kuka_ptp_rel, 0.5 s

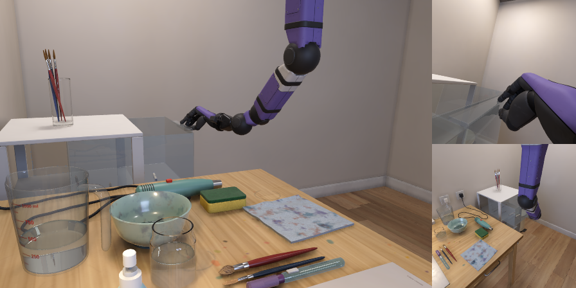R joints -6 -10 62 -30 32 10, 380 200 95, 53 64 -56, 73 -1 69, 3, tips 9 37 120, 23 61 123, 5 48 117, -12 50 120, -28 88 105. Torso joints 517. Camera -819 601 327, 89 -39 -23, -40 -92 2

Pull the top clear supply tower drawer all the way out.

PTP_REL {A1 32.52, A2 5.50, A3 -11.61, A4 -33.25, A5 -12.67, A6 -20.01}
GRIP(0.0)
SET_thumb({thumb_x 1.0, thumb_y 0.9, thumb_z 0.1})
